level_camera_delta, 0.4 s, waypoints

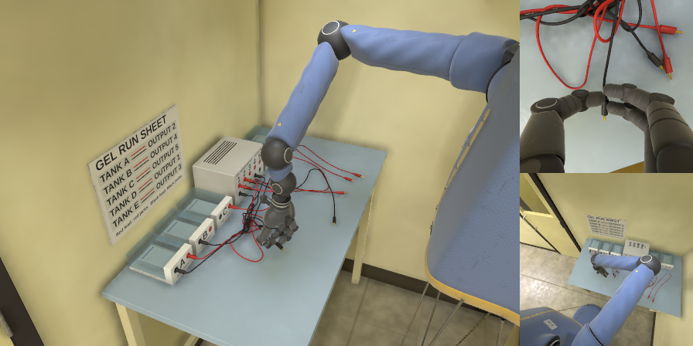R 31 972 1045, -9 99 11, 78 0 62, 0, tips 0 -14 160, 15 5 160, -15 12 160. Base. Camera 1016, -1 55 83, 100 2 0

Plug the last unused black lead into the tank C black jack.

R507500492t500506496i500496498m500495498 B500500500
